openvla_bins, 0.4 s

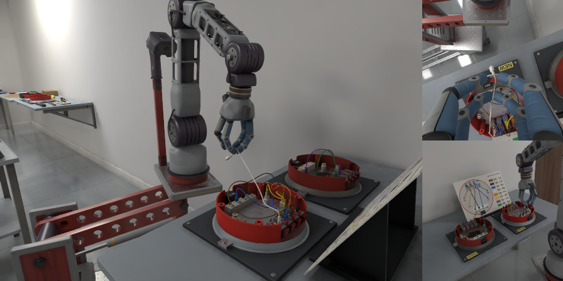R 64 19 805, -8 92 39, 91 -9 40, 16, tips 18 -16 147, 18 16 146, -18 6 145, -18 -6 144. Base. Camera 414, -2 -96 -27

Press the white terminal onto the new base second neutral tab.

124 125 135 90 109 151 32 128 128 128 128 128 128 128 128 128 128 128 128 128 128 128
